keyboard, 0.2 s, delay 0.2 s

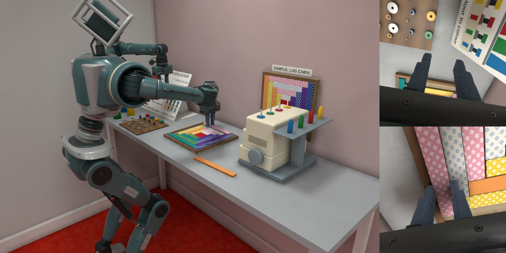R 97 574 1495, 1 100 0, -79 1 -61, 23. L -163 393 1650, 1 100 0, 80 0 61, 34. Base. Camera 610, -1 36 93, 100 3 0

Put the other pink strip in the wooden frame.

R> a1 r4 w2 x23
